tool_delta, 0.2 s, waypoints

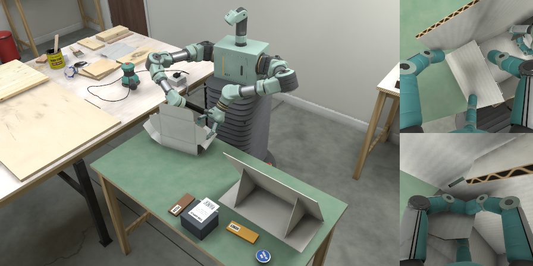R -215 1226 1486, -21 95 -23, 98 21 -5, 1, tips 0 -8 127, 4 2 127, -12 -3 136. L -22 1109 1409, -54 80 -26, -81 -41 42, 92, tips 0 44 146, 39 -22 146, -70 -25 145. Base. Camera 1236, -3 62 79, 100 4 0

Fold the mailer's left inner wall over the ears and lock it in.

R507500513500503501511t500511493i485493486m535490465 L512468487485496493497t500500500i501500501m514500503 B500500500
